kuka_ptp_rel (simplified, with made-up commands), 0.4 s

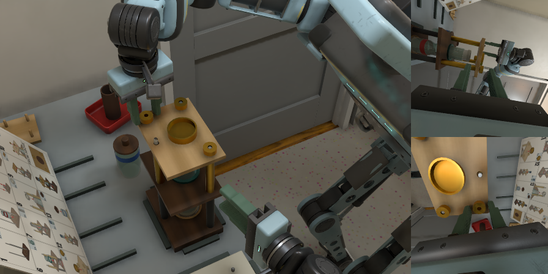R joints 144 26 -88 73 104 -106 -50, 587 -166 300, 1 0 -100, 99 16 1, 36. L joints 90 51 -54 114 131 -27 37, 528 68 271, 24 -97 0, -1 -1 100, 36. Torso joints 313. Camera 793 544 1066, -28 -59 -75, -90 43 -1

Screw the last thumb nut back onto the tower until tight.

R: PTP_REL {A1 -0.55, A2 0.30, A3 -0.06, A4 0.61, A5 -0.32, A6 0.48, A7 0.18}
